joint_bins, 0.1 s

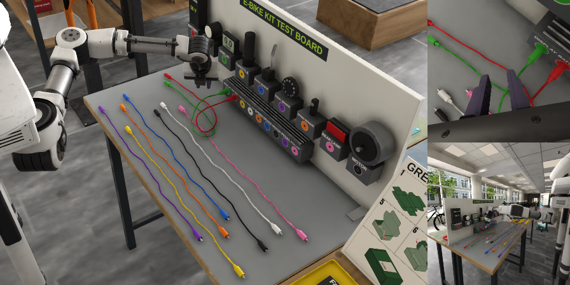R joints -60 102 94 94 -74 -83 -89, 831 201 100, 29 37 -88, 79 -61 0, 25. Torso joints 608. Base. Camera 141 -952 1036, 40 63 -67, 84 -54 0

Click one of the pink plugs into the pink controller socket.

130 128 129 128 128 122 114 57 128 128 128 128
